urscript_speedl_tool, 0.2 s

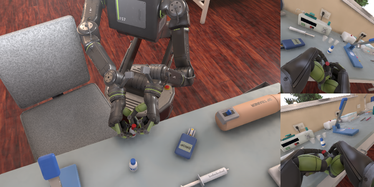R -23 704 416, 65 54 -54, -54 -17 -82, 8, tips 17 30 106, 18 62 108, 6 45 63, -10 43 56, -22 42 51. L -32 676 419, -74 49 -46, -55 -6 83, 4, tips 17 -33 106, 18 -59 108, 7 -45 63, -10 -42 56, -22 -42 51. Camera 720, 0 76 65, 100 1 0

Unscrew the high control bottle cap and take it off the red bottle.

speedl(in_tool([0.000, 0.000, 0.000, 0.00, 0.00, 0.00]), a=5) # right
rq_move(255) # right
set_thumb([0.000, 0.000, 0.000]) # right
set_index([0.000, 0.000, 0.000]) # right
set_middle([0.000, 0.000, 0.000]) # right
set_ring([0.000, 0.000, 0.000]) # right
set_little([0.000, 0.000, 0.000]) # right
speedl(in_tool([-0.001, -0.001, -0.005, 0.00, 0.00, 0.00]), a=5) # left
rq_move(255) # left
set_thumb([0.000, 0.000, 0.000]) # left
set_index([0.000, 0.000, 0.000]) # left
set_middle([0.000, 0.000, 0.000]) # left
set_ring([0.000, 0.000, 0.000]) # left
set_little([0.000, 0.000, 0.000]) # left
